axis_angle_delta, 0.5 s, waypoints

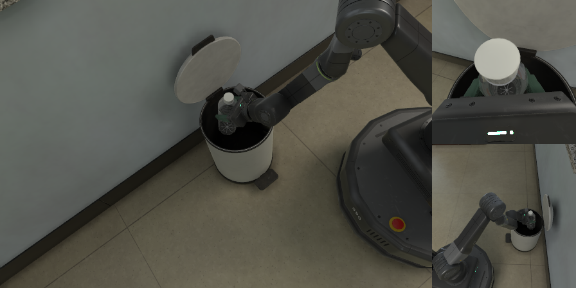R 472 546 408, 66 46 -59, 57 -82 0, 68. Camera -82 664 1332, 43 -4 -90, -38 -91 -14

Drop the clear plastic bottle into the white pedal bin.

position: 0.3 0.1 -6.2; rotation: 0.37 -0.82 -0.43 1.2; gripper: 6.6
